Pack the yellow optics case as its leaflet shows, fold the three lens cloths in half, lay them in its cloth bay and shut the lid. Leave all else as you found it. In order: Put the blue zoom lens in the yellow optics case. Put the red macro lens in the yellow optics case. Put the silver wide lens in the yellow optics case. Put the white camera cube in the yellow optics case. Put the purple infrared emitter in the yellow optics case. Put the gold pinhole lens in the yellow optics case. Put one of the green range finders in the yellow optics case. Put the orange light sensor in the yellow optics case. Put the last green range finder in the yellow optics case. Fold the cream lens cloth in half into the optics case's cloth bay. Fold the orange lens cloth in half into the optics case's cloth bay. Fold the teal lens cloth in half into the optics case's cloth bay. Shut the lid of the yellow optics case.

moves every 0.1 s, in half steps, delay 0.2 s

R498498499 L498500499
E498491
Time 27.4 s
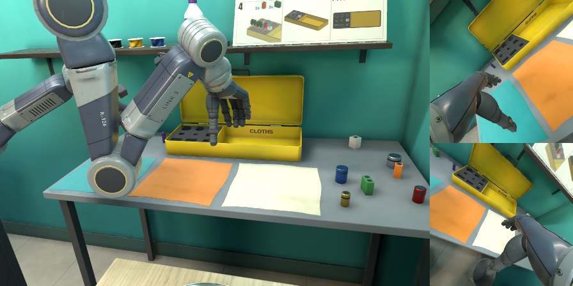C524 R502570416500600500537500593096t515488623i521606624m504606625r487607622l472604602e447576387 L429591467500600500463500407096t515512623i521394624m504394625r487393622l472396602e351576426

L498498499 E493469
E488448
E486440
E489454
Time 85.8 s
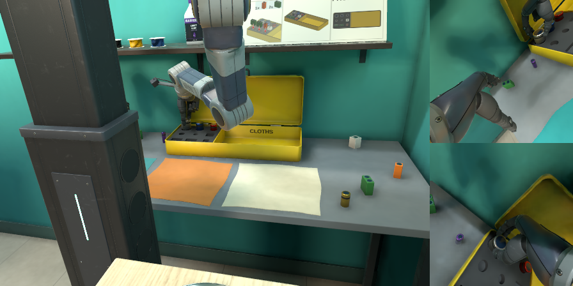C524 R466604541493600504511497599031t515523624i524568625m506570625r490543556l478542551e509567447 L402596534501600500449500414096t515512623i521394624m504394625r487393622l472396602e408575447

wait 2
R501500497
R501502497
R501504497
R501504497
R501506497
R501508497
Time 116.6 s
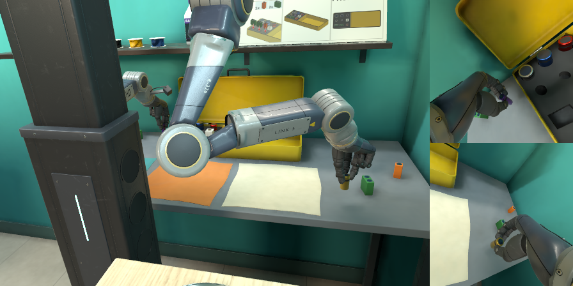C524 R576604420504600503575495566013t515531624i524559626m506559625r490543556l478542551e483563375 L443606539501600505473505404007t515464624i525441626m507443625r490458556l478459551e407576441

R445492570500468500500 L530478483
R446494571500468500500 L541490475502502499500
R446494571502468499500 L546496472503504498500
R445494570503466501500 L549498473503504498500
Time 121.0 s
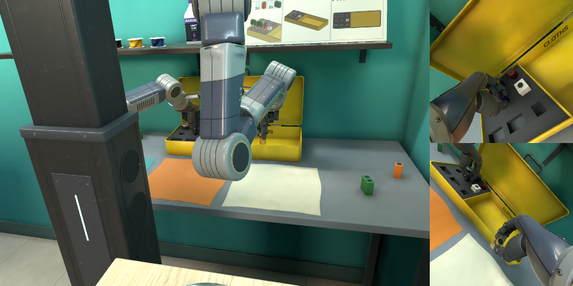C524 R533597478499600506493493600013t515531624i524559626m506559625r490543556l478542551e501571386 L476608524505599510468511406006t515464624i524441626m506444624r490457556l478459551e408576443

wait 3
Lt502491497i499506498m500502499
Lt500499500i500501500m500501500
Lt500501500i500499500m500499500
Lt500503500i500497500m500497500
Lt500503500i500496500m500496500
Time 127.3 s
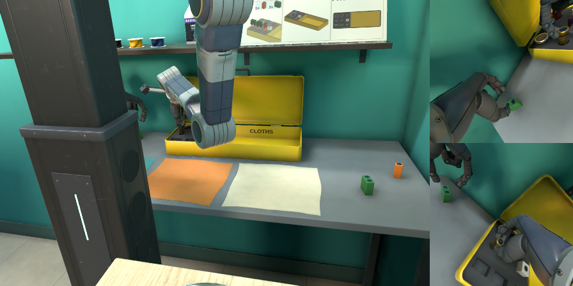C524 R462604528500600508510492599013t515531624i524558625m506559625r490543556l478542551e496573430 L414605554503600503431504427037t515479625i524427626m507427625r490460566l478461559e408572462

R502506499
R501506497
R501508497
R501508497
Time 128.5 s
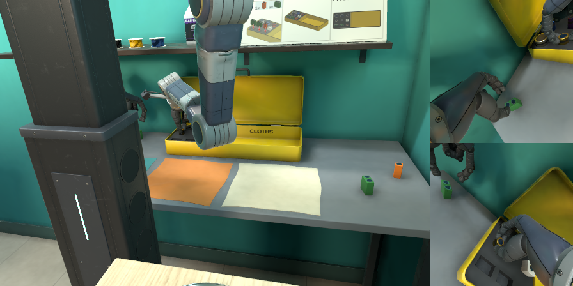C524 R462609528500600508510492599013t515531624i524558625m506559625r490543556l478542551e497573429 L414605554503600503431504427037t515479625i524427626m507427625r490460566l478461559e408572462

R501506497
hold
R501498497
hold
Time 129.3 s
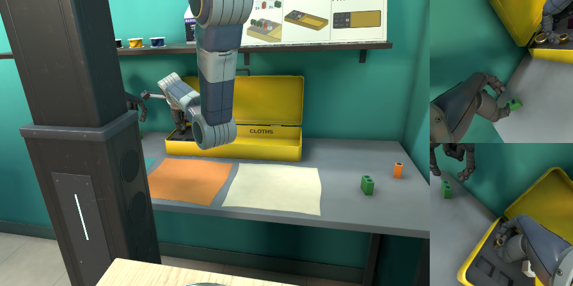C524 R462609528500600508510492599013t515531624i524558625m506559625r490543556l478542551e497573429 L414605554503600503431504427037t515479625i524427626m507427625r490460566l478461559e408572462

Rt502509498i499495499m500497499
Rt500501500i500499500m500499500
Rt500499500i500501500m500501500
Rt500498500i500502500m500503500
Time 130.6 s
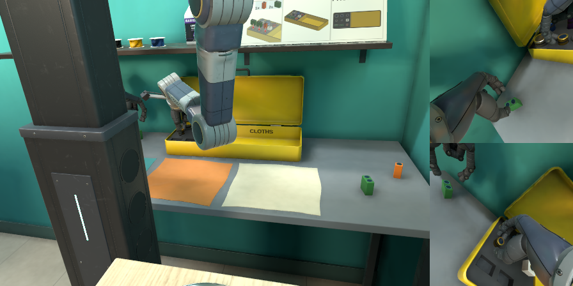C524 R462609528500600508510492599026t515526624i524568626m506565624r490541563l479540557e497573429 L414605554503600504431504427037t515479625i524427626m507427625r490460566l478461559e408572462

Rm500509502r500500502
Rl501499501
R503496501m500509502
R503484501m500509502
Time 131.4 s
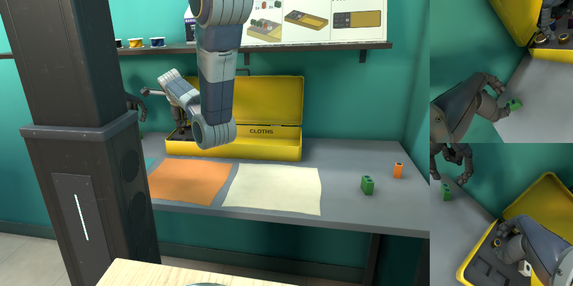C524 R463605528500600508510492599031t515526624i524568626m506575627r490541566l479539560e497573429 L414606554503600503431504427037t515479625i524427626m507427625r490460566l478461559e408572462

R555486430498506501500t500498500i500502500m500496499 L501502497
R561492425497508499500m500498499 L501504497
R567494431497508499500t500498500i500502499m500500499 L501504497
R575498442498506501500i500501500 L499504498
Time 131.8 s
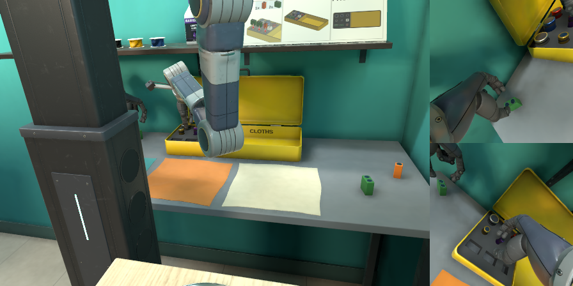C524 R472599516500600507514493599031t514524624i524569626m506571626r490541566l479539560e500575421 L414607554503600503431504427037t515479625i524427626m507427625r490460566l478461559e408572462

R582500450498506501500i500501500 L499504498
R587500456499508498500 L499504498
R588500457499508498500 L499504498
R587500458499506498500 L500506500
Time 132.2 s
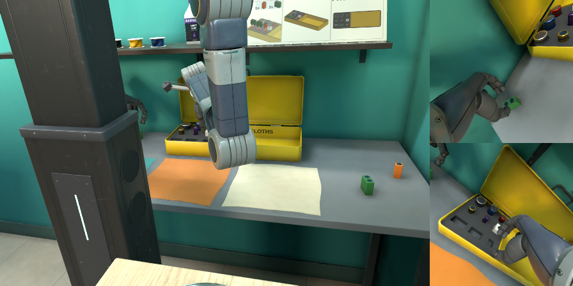C524 R489598504500600506519494598033t514523624i524571625m506571625r490541566l479539560e506576406 L414608554503600503431504427037t515479625i524427626m507427625r490460566l478461559e408572462

R588500460499506498500 L502506499m500501500
R588500460500506500500 L501504497
R588500460500506500500t501499500m500501500 L501504497
R587500458499508498500 L499504498
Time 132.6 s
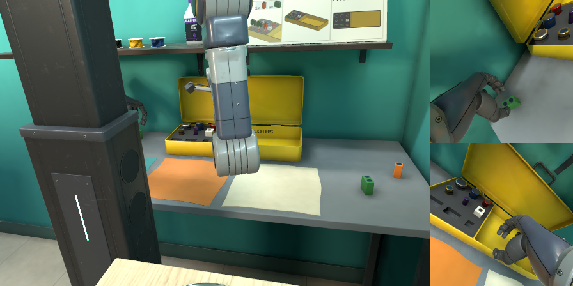C524 R509598495501600506524494597033t514523624i524571625m506571625r490541566l479539560e508574393 L414609554503600503431504427037t515479625i524427626m507427625r490460566l478461559e408572462

R587502458499508498500 L499504498t500499500
R588500460500506500500 L499504498
R589500459500506500500i500501500e490496490 L500504500
R588500460499506498500 L500504500
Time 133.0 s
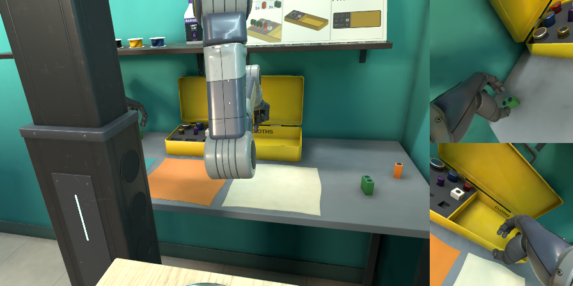C524 R528599486502600505529495596035t515522624i524571625m506572625r490541566l479539560e505571385 L414611554503600503431504427036t515479625i524427626m507428625r490460566l478461559e408572461

R587502458499506498500 L499504498i500501500
R587500458500508500500 L499504498
R587500458500508500500m500501500 L499504498
R588500460499506498500 L499504498
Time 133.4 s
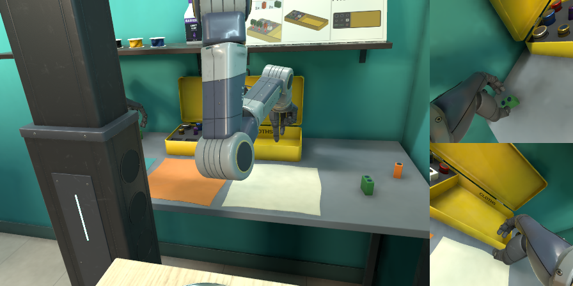C524 R548599477502600505534495594035t515522624i524572625m506572625r490541566l479539560e502571385 L414612554503600503431504427036t515479625i524428626m507428625r490460566l478461559e408572461

R588500460499506498500 L499504498m500501500
R589500459499508498500 L499504498
R588500457499508498500t500499500i500501500 L499504498
R585500459500506500500 L502506499
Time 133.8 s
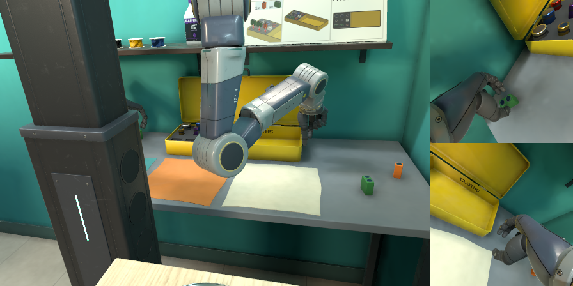C524 R568599468503600505539495592035t515522624i524572625m506573625r490541566l479539560e500574396 L414613554503600504431504427035t515479625i524428626m507428625r490460566l478461559e408572461

R585500459497506499500 L502506499t500499500
R588500460497506499500 L499504498
R590502464499506498500 L499504498
R591508470499506498500 L499504498
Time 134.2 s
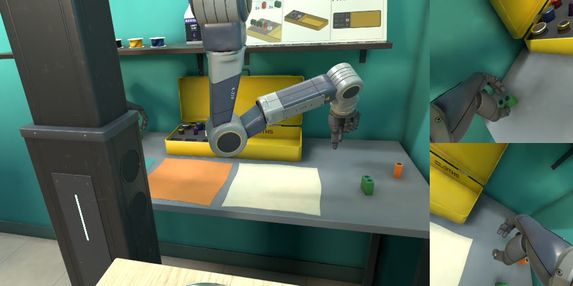C524 R587599459503600504543495590037t515521624i524573625m506573625r490541566l479539560e504575425 L414614554503600503431504427035t515478625i524428626m507429625r490460566l478461559e408572461

R591514474498506497500 L499504498i500501500
R591518479498506497500 L499504498
R584516483 L499504498
R574514484499504498500e566468511
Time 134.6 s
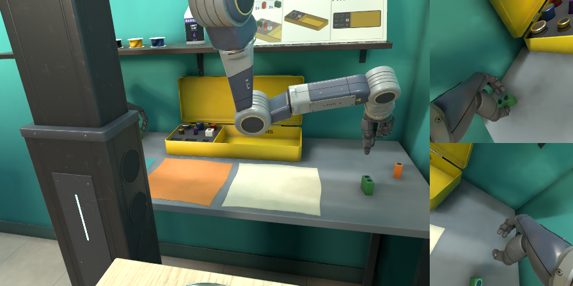C524 R608602453504600504547495588037t515521624i524573625m506573625r490541566l479539560e522568440 L414616554503600503431504427034t515478625i524429626m507429625r490460566l478461559e408572461

R557510487499504498500e550474507 L499502498
R539506492
R522504494499502498500
L497500499
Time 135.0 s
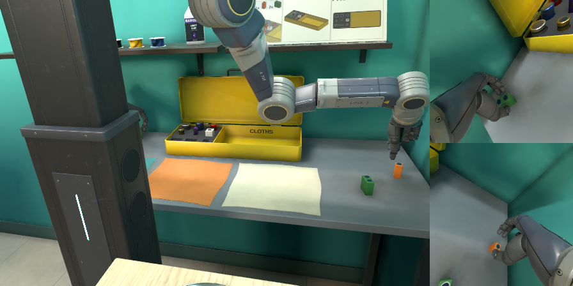C524 R623605450504600503549495587037t515521624i524573625m506573625r490541566l479539560e537561443 L414616554503600503431504427034t515478625i524429626m507429625r490460566l478461559e408573461

hold
hold
hold
hold
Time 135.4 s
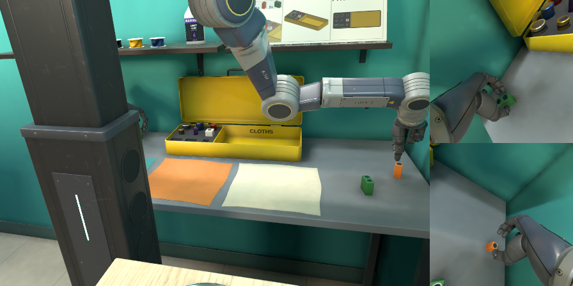C524 R625606449504600503550495587037t515521624i524573625m506573625r490541566l479539560e540560442 L414617554503600504431504427034t515478625i524429626m507429625r490460566l478461559e408573461

hold
R498498501
L496500497
hold
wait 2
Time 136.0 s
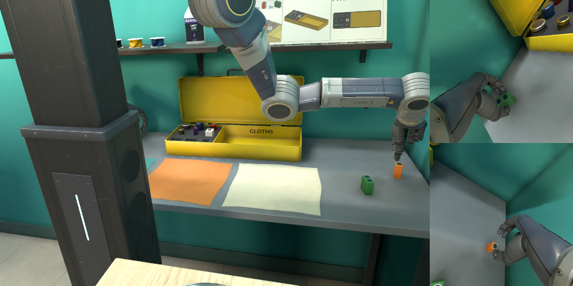C524 R625606450504600503550495587037t515521624i524573625m506573625r490541566l479539560e539560442 L413617554502600504431504427034t515478625i524429626m507429625r490460566l478461559e408573461

R501504497500498500500 Lt500499500m500501500
R503510496500496500500t500501500i500499500 Li500501500
R507518496502492499500m500499500
R510524497502490499500m500501500 Lt500498500i500502500
R505530497t500505500i500498500m500498500 L498498497t500499500i500501500m500501500
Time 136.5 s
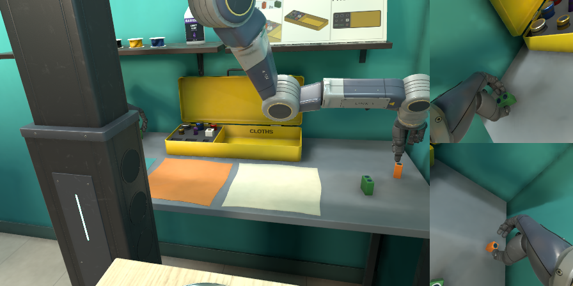C524 R625607450504600503548495587037t515521624i524573625m506573625r490541566l479539560e540560442 L413617554503600504431504427033t515477625i524429626m507429625r490460566l478461559e408573461

R501530497500498500500t500501500
R499524498t500504499i500497499
R499514498t500499500i500499500 L497500499
R497506499
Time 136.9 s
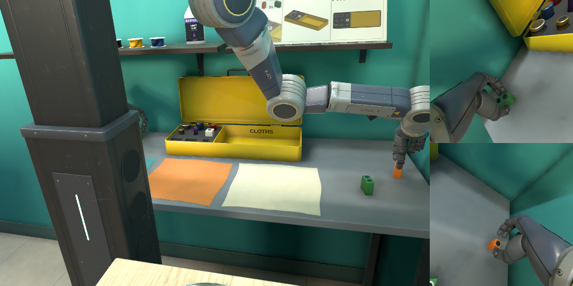C524 R627613449504600504544495590032t515525624i524571625m506571625r490541566l479539560e543559440 L413616553502600504431504427030t515476625i524431626m507430625r490460566l478461559e408573460

Ri500501500
hold
R499498498
Rt500504500i500497500m500496500 Lt500495500i500506500m500504500
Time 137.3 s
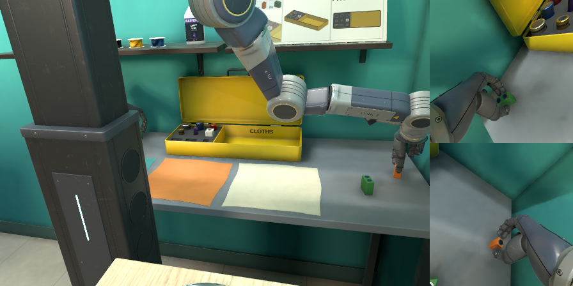C524 R627616449504600504544495590032t515524624i524570625m506571625r490541566l479539560e543559439 L413617553502600504431504427030t515476625i524431626m507430625r490460566l478461559e408573460

Rt500505500 Lt500494500m500505500
Ri500496500m500496500 Lt500494500i500507500m500505500
Rt500504500i500496500m500496500 Lt500495500i500507500m500505500
Rt500504500i500496500m500496500 Lt500495500i500507500m500505500
Rt500504500i500496500m500496500 Lt500500499i500502499m500505500
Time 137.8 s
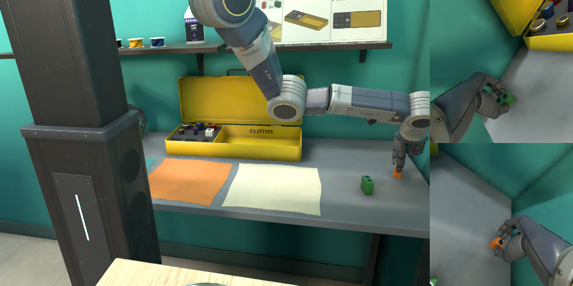C524 R627616449504600504544495590024t515528624i524567625m506567625r490541566l479539560e543559439 L413617553502600504431504427020t515471625i524437626m507435625r490460566l478461559e408573460

Rt500504500i500496500m500496500 Lt500497499i499504499m500501500
Rt500499500i500501500m500495500 Lt501489497i499507498m500502498r500500499
Rt500505498i500499499m500499499 Lt501482495i499509497m499505497r500500497l501500498
Rt501512496i499496499m500497498r500500498l500501498 Lt502479493i498511496m499507496
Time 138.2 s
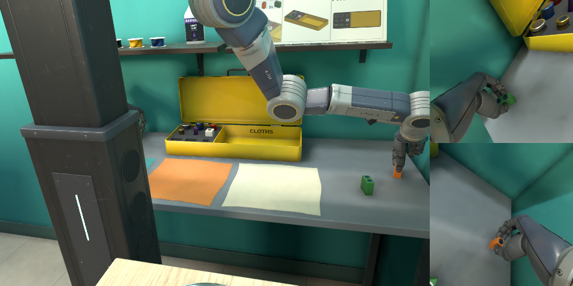C524 R627616449504600504544495590017t515531625i524563625m506562625r490541566l479539560e543559439 L413616553502600504431504427016t515471625i524440626m507439626r490460566l478461559e408573460

Rt501519494i499492498m500495497r500500497l500500497 Lt503480494m499508497r500500497l501500497
Rt501517495m500493497l501500497 Lr500500497
Rt501515495m499492497r500500497l501500497 Lt503481494r500500497l500500498
Ri498492497r500500497 Lr500500497l500500498
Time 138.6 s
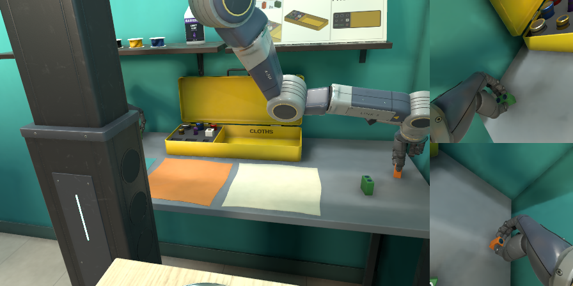C524 R627616449504600504544495590015t515533624i524563625m506562625r490541564l479539558e543559439 L413617553502600503431504427014t514469624i524441626m506439625r490460563l479460557e408573460

Rl500500498
Rr500500497l500500498 Lr500499497l500499498
hold
Rm500493497r500501497l500501498
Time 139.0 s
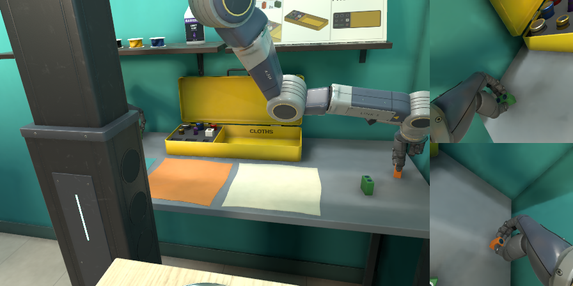C524 R627616449504600504544495590014t515533624i523563625m506561625r490540560l479539555e543559439 L413617553502600504431504427014t514469625i524441626m506439625r490460559l479460554e408573460

Lr500499499l500499498
hold
Rr499501499l500501499
Lr499499499
hold
Rr500501499l500501499
hold
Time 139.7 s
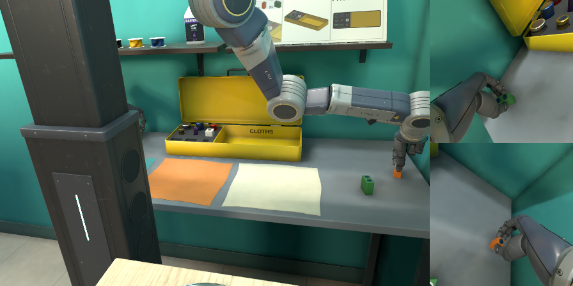C524 R627616449504600504544495590014t515533624i523563625m506561625r490542557l478541551e543559439 L413617553502600504431504427014t514469625i524441626m506439625r490458556l478459551e408573460

R497496499
R497486499 L499496498
R496474500 L499492498
R494456501 L499488498
R488442502 L497482499
R474436507500498500500e484500520 L497478499
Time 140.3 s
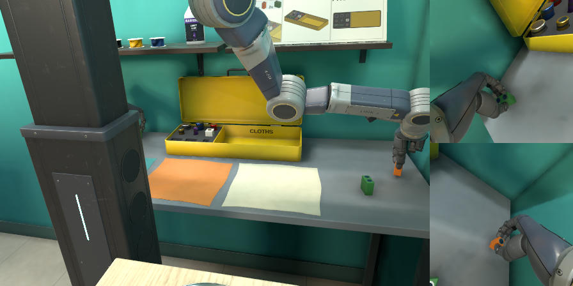C524 R626613449504600504544495590014t515533624i523563625m506561625r490542556l478542551e542559440 L413616553503600504432504427014t514469625i524441626m506439625r490458556l478459551e408573460

R458444515e471506521 L497476499
R436466520500496500500e448520513 L499474498
R418486525500494500500 L499472498
R408496528500494500500 L498474497497502499500
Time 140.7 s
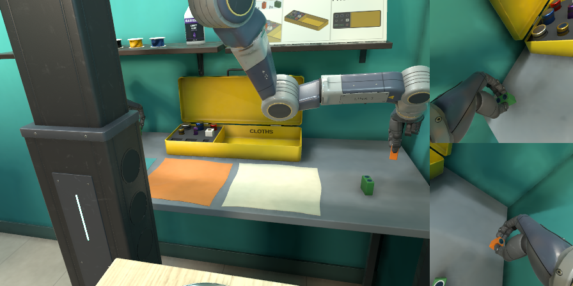C524 R621600451504600504543495590014t515533624i523563625m506561625r490542556l478542551e538560443 L413611553502600504431504427014t514469625i524441626m506439625r490458556l478459551e408573461

R406498529501494502500 L500476496t504481494r500499499
R409498530501494502500 L501478493500500500500
R409498530501494502500 L504482491
R408500528501494502500e422528434 L506486485
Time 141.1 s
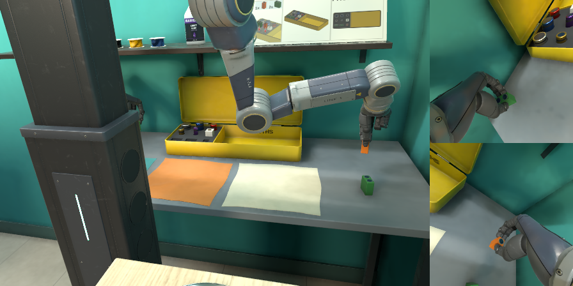C524 R602598458505600504539495592014t515533624i523563625m506561625r490543556l478542551e520568441 L413606553503600502431504428014t515469625i524441626m506439625r490458556l478459551e408572462

R409500530501494502500e432524412 L508488482
R413498533503494501500e452520382 L510492481
R414500534503494501500 L511494478
R412502535501494502500 L511494475
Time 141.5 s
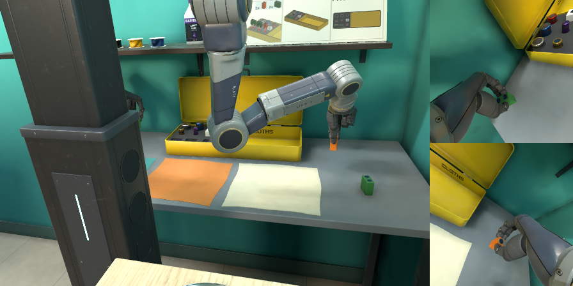C524 R582598465504600504535495593014t515533624i523563625m506561625r490543556l478542551e503575425 L415603550502600503431504428014t515469625i524441626m506439625r490457556l478459551e408573460

R410500536501494502500 L512494477
R410500536501494502500t500515495r500501500 L512496477
R410502536503494501500 L511496478
R410502536503494501500 L510496476
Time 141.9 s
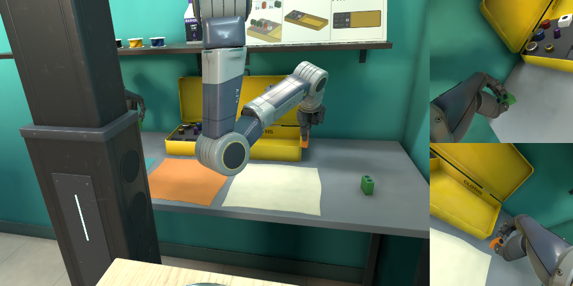C524 R562598473504600505531494595014t515533624i523563625m506561625r490543556l478542551e501574396 L417602546502600503431504428014t515469625i524441626m506439625r490457556l478459551e408574456

R412500535501494502500 L511496475
R413500537501494502500 L513496474
R413500537501494502500 L512494477501500497500
R412500535501494502500 L511496478
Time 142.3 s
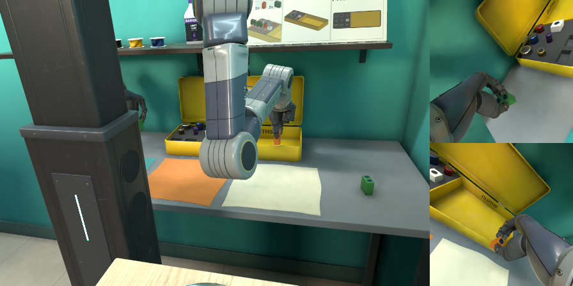C524 R543599482503600506527494596014t515533624i523562625m506562625r490543556l478542550e505572386 L420601541502600503431504428014t515469625i524441626m506439625r490457556l478459551e407575451

R412500535501494502500 L510496476
R412500535501494502500 L511496475
R413500537500494500500 L512496477
R413500537500494500500 L512496477
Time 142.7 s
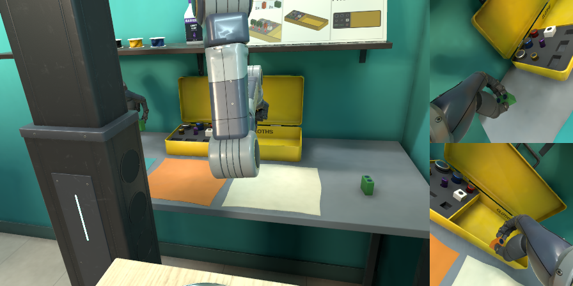C524 R523599490502600506522494597014t515533624i523562625m506562625r490543556l478542550e508572388 L422600536504600503431505428014t515469625i524441626m506439625r490457556l478459551e407576445

R412500535501494502500 L511494475
R413502537503494501500 L511494475
R418504537 L512496477
R431508532500498500500 L510496481
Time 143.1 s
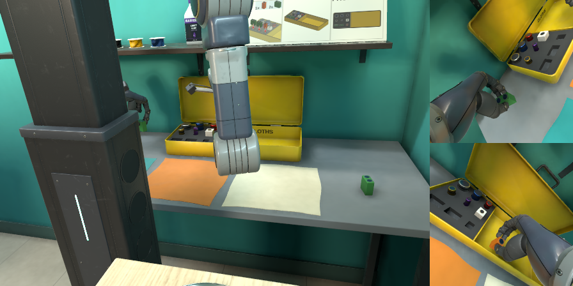C524 R503599499502600506518493598014t515533624i523562625m506562625r490543556l478542550e508574396 L425599531504600503431505428014t515469625i524441626m506439625r490457556l478459551e405576441

R447512525 L508498482
R468514516 L507498487
R485514506 L504498491
R496508500
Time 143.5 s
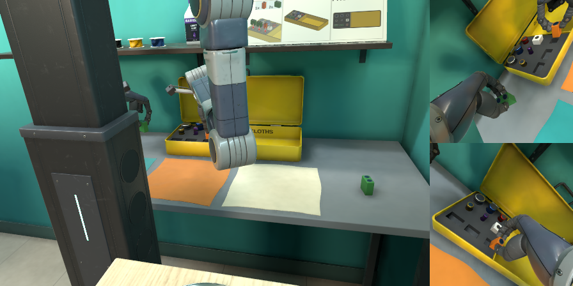C524 R488601506502600507516493598014t515533624i523562625m506562625r490543556l478542550e506576406 L427599526504600503431505428014t515469625i524441626m506439625r490457556l478459551e404576436

hold
L501498497
hold
hold
hold
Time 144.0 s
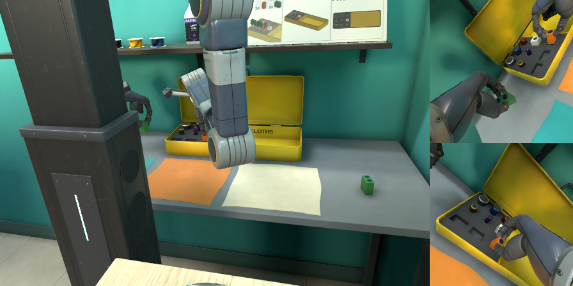C524 R486603508502600507516493598014t515533624i523562625m506562625r490543556l478542550e506576407 L428599525504600503431505428014t515469625i524441626m506439625r490457556l478459551e404576436

hold
R503500496
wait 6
R500498500
hold
R499500498
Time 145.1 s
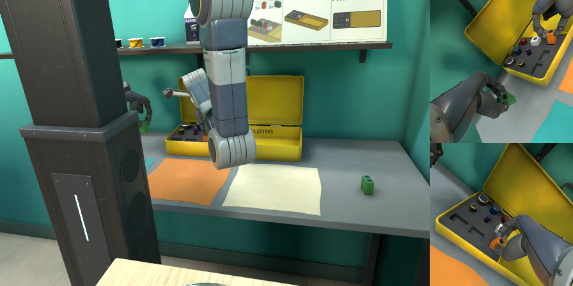C524 R486603507502600507516493598014t515533624i523562625m506562625r490543556l478542550e506576406 L428599525504600503431505428014t515469625i524441626m506439625r490457556l478459551e404576436

R501504497
R501506497
R501506497
R499508498
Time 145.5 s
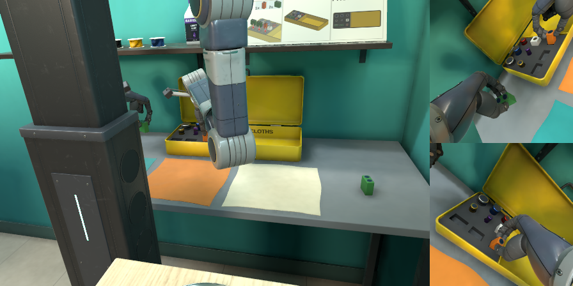C524 R486604508502600507516493598014t515533624i523562625m506562625r490543556l478542550e506576406 L428599525504600503431505428014t515469625i524441626m506439625r490457556l478459551e404576436

R499508498
R499508498
R501508497
R501508497
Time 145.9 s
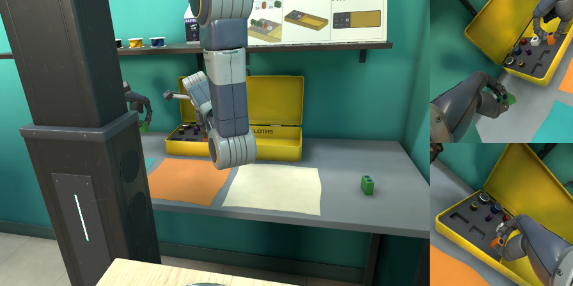C524 R486606508502600507516493598014t515533624i523562625m506562625r490543556l478542550e506576406 L428599525504600503431505428014t515469625i524441626m506439625r490457556l478459551e404576435

R501508497
R499508498
R500506500
R500506500
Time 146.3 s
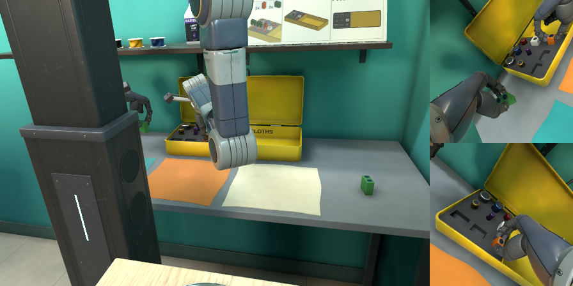C524 R486608507502600507516493598014t515533624i523562625m506562625r490543556l478542550e507576405 L428599525504600503431505428014t515469625i524441626m506439625r490457556l478459551e404576435

hold
R500500500
R501500497t502515496i500493498m500493497
R501500497
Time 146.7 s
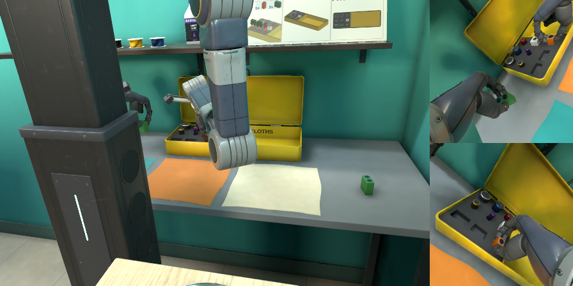C524 R486608508502600507516493598014t514533624i523562624m506561624r490543556l478542550e507576405 L428598525504600503431505428014t515469625i524441626m506439625r490457556l478459551e404576436

Lt502481494i498511496m500507497
hold
hold
Rt501512496i499494498m500494497
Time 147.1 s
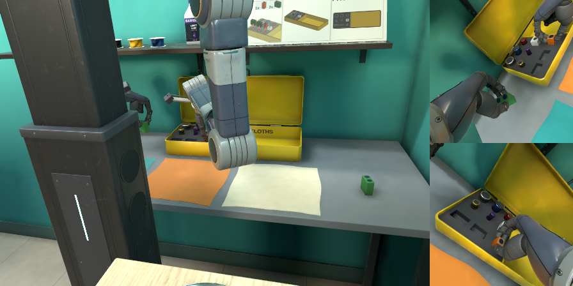C524 R486608508502600507516493598014t515533624i524562625m506561625r490543556l478542550e507576405 L428599525504600503431505428014t515469625i524441626m506439625r490457556l478459551e404576436

Rt500505499i500498500m500498499
Rt500499500i500501500m500501500
Rt500498500i500502500m500502500
Rt500497500i500503500m500503500
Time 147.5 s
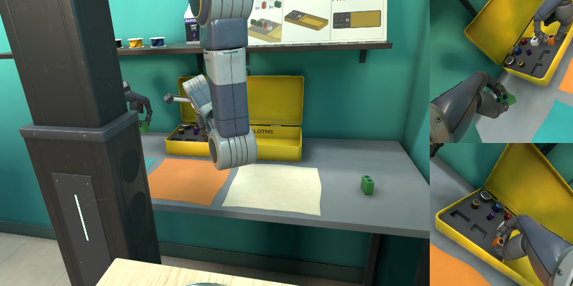C524 R486608508502600507516493598015t515532624i524562625m506562624r490543556l478542550e507576405 L428599525504600503431505428014t515469625i524441626m506439625r490457556l478459551e404576436

Rt500497500i500503500m500503500
Rt500496500r500499501l500500501
Rr500498504l500498504
Rm500501500r500499503l501497504
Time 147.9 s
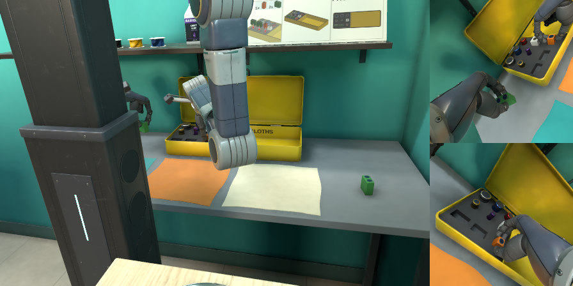C524 R486608507502600507516493598021t515529624i524566625m506565625r490543556l478542550e507576405 L428599525504600503431505428014t515469625i524441626m506439625r490457556l478459551e404576436

Rr500499506l500499503
Ri499501500l500500502
hold
Rr500500502l501500502
